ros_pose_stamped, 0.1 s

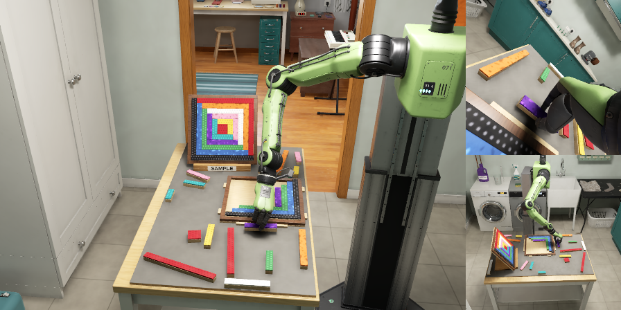R 259 -471 41, 6 -19 -98, 99 16 3, 7, tips 15 30 124, 15 61 125, 7 44 69, -10 40 61. Base. Camera 1446 -295 946, -86 -20 -47, -23 97 0
pose: {position: {x: 0.2591, y: -0.4707, z: 0.0411}, orientation: {x: 0.646, y: 0.757, z: -0.053, w: 0.083}}
gripper: {position: 0.0074}
thumb: {thumb_x: 0.0150, thumb_y: 0.0300, thumb_z: 0.1241}
index: {index_x: 0.0154, index_y: 0.0612, index_z: 0.1255}
middle: {middle_x: 0.0066, middle_y: 0.0435, middle_z: 0.0690}
ring: {ring_x: -0.0102, ring_y: 0.0404, ring_z: 0.0608}
base: {forward: 0.0000, left: 0.0000, turn_left: 0.000}

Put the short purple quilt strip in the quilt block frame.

pose: {position: {x: 0.2832, y: -0.4746, z: 0.0654}, orientation: {x: 0.617, y: 0.781, z: -0.046, w: 0.090}}
gripper: {position: 0.0000}
thumb: {thumb_x: 0.0172, thumb_y: 0.0460, thumb_z: 0.1193}
index: {index_x: 0.0176, index_y: 0.0453, index_z: 0.1201}
middle: {middle_x: 0.0066, middle_y: 0.0435, middle_z: 0.0666}
ring: {ring_x: -0.0102, ring_y: 0.0409, ring_z: 0.0582}
